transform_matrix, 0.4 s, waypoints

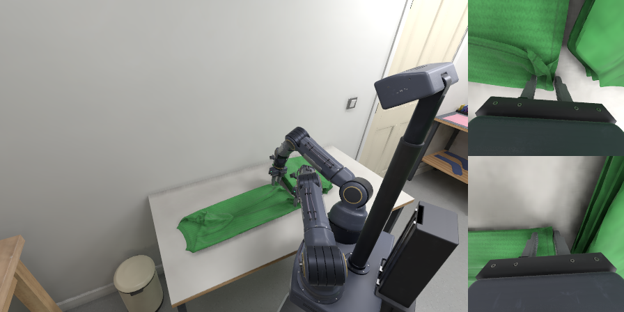R 522 -432 14, 4 7 -100, -42 -90 -8, 32. L 329 -341 15, 5 8 -100, -42 -90 -10, 36. Base. Camera 25 702 1016, 49 -68 -55, -81 -59 -1
right matrix: 0.908 -0.418 0.043 0.522 -0.420 -0.905 0.071 -0.432 0.009 -0.082 -0.997 0.014; gripper: 0.032
left matrix: 0.906 -0.420 0.052 0.329 -0.424 -0.902 0.084 -0.341 0.012 -0.098 -0.995 0.015; gripper: 0.036
base: 0.000 0.000 0.000

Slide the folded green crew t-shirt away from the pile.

right matrix: 0.904 -0.424 0.053 0.524 -0.428 -0.899 0.093 -0.427 0.008 -0.107 -0.994 0.013; gripper: 0.019
left matrix: 0.906 -0.418 0.068 0.331 -0.423 -0.898 0.121 -0.333 0.010 -0.138 -0.990 0.012; gripper: 0.022
